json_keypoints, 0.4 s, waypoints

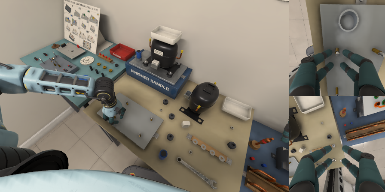R 315 -388 1035, 0 1 -100, -62 -79 -1, 24, tips 19 -20 131, 19 20 131, -19 20 131, -19 -20 131. L 349 214 840, 0 0 -100, 92 -39 0, 23, tips 19 21 131, 19 -19 131, -19 -16 131, -19 16 131. Base. Camera 124 16 1379, 58 13 -80, 22 -97 0
{"right": {"points": [314.8, -388.8, 1155.2, 328.5, -370.8, 1035.3, 301.4, -405.5, 1035.0], "thumb": [18.6, -19.9, 130.9], "index": [18.6, 20.3, 130.8], "middle": [-18.6, 20.0, 130.8], "ring": [-18.6, -20.0, 131.3]}, "left": {"points": [349.8, 214.5, 959.8, 369.4, 206.1, 839.7, 329.5, 222.8, 839.8], "thumb": [18.6, 20.8, 131.4], "index": [18.6, -18.7, 131.4], "middle": [-18.6, -15.9, 131.3], "ring": [-18.6, 16.1, 131.2]}, "base": [0.0, 0.0, 0.000]}

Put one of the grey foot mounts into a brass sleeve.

{"right": {"points": [314.7, -388.9, 1155.2, 328.3, -370.9, 1035.3, 301.3, -405.4, 1035.1], "thumb": [18.5, -19.6, 130.8], "index": [18.6, 20.9, 131.0], "middle": [-18.6, 19.9, 130.8], "ring": [-18.6, -19.7, 131.4]}, "left": {"points": [370.7, 147.6, 997.1, 391.5, 137.5, 877.0, 349.3, 157.8, 877.1], "thumb": [18.6, 21.7, 131.4], "index": [18.6, -21.7, 131.3], "middle": [-18.6, -20.8, 131.1], "ring": [-18.6, 21.1, 131.2]}}
